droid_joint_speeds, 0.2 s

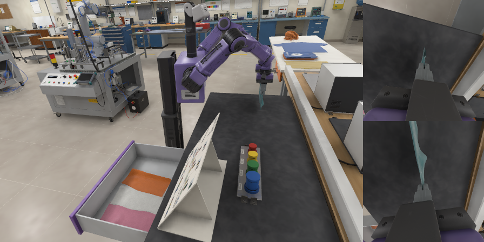R joints 138 0 39 90 -11 -68 -18, 496 -20 950, 0 1 -100, 99 -11 0, 2. L joints 143 14 22 96 -12 -65 129, 526 183 949, 0 0 -100, 99 -12 0, 2. Torso joints 698. Base. Camera 173 -1338 1502, -14 86 -50, 99 12 -7

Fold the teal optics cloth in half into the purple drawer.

[0.30, 0.20, 0.00, 0.52, -0.10, 0.15, -0.03, 1.00, 0.29, -0.02, 0.04, 0.42, 0.00, 0.14, 0.25, 1.00, 0.000, 0.000, 0.000, 0.00]
